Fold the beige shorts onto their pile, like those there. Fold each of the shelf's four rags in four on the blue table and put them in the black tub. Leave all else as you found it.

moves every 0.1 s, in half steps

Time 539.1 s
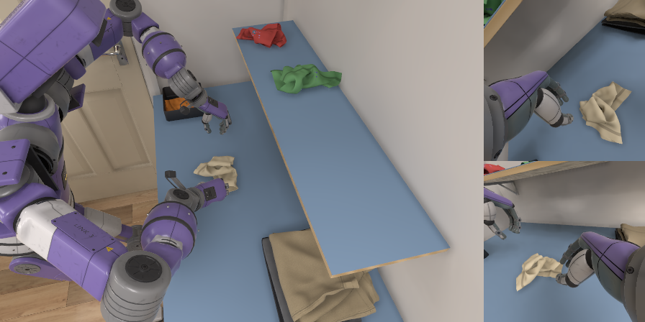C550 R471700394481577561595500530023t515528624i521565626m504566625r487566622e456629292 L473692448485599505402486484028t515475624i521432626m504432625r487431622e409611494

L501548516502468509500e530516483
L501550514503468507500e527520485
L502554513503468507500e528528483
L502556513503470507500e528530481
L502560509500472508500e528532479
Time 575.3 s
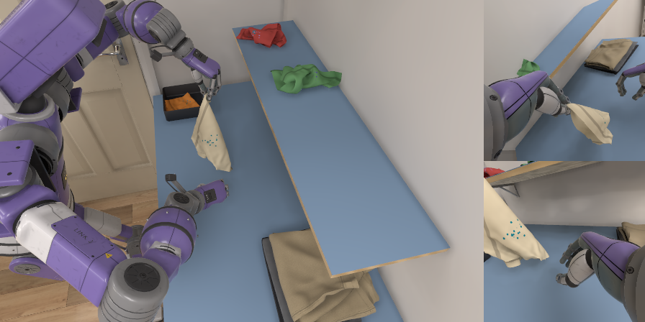C550 R471702394480574564596500530023t515528624i521566625m504566626r487566622e455632290 L472647441500600500402500522000t514459626i523449626m504450626r487453622e398615500

R500500500500500500500
hold
hold
hold
hold
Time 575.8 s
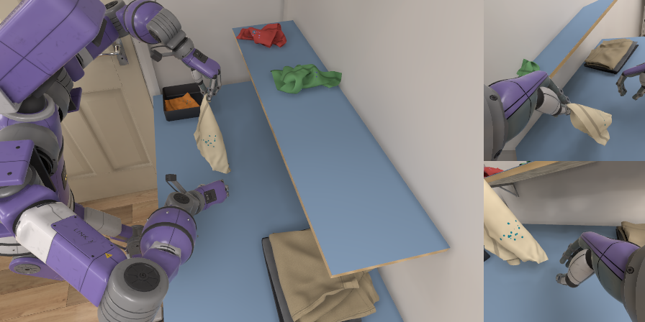C550 R471702394480574564596500529023t515528624i521566625m504566626r487566622e455632290 L472647441500600500402500522000t514459626i523449626m504450626r487453622e398616500

hold
hold
hold
hold
hold
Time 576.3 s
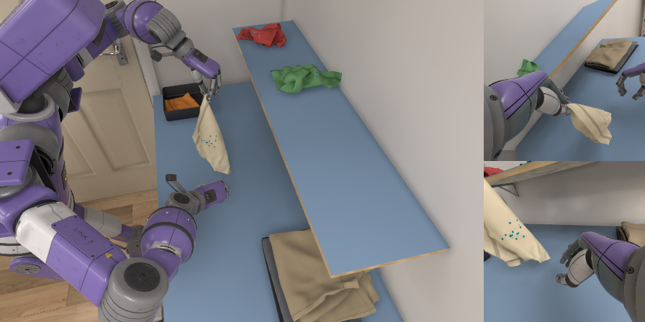C550 R471702394480574564596500530023t515528624i521566625m504566626r487566622e455632290 L472647441500600500402500522000t514459626i523449626m504450626r487453622e398615500

hold
hold
hold
hold
hold
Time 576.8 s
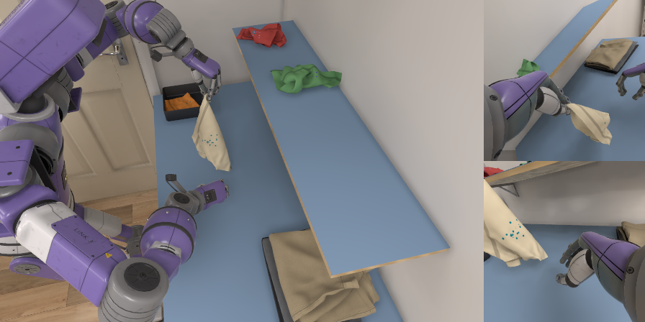C550 R471702394480574564596500530023t515528624i521566625m504566626r487566622e455632290 L472647441500600500402500522000t514459626i523449626m504450626r487453622e398615500

hold
hold
hold
hold
hold
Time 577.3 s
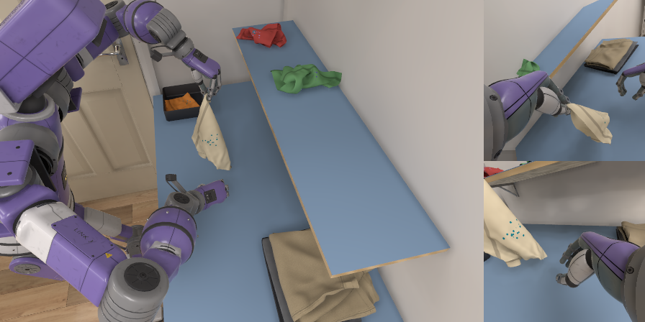C550 R471702394480574564596500530023t515528624i521566625m504566626r487566622e455632290 L472647441500600500402500522000t514459626i523449626m504450626r487453622e398615500

hold
hold
hold
hold
hold
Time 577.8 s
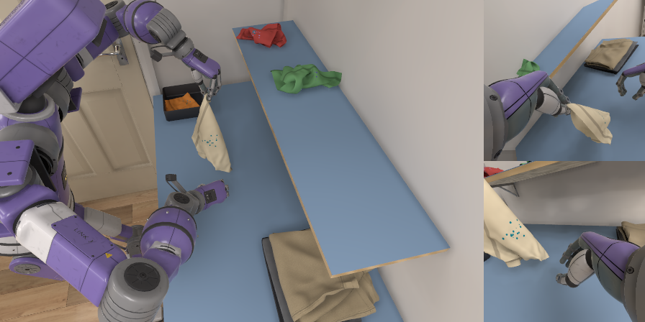C550 R471702394480574564596500530023t515528624i521566625m504566626r487566622e455632290 L472647441500600500402500522000t514459626i523449626m504450626r487453622e398615500

hold
hold
hold
hold
hold
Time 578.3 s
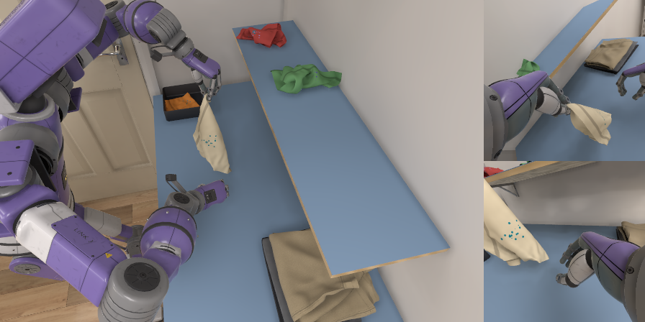C550 R471702394480574564596500530023t515528624i521566625m504566626r487566622e455632290 L472647441500600500402500522000t514459626i523449626m504450626r487453622e398615500

hold
hold
R500500502502502498500 L500500500500496500500
R500498502 L500500500500492500500
R498496502502504498500 L500500500500488500500
R497494504505504497500 L500500502500484500500
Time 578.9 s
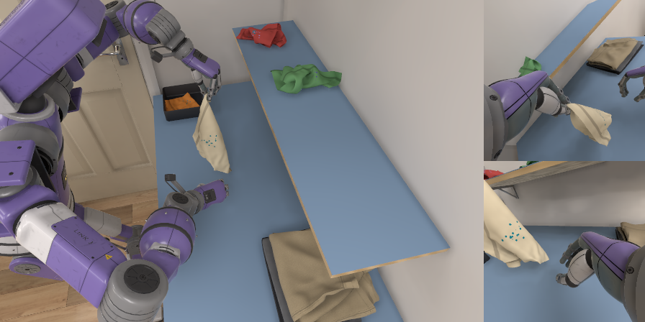C550 R471701395482574565596499528023t515528624i521566625m504566626r487566622e454633290 L472647441500600500401500516000t514459626i523449626m504450626r487453622e399615500

R495494505505506497500 L498500502500482500500
R497492507505506495500 L500500500500480500500
R497494507507506495500 L500500500500478500500
R497494506507506497500 L500500502502478500500
R495494505507506497500 L500500502502478500500
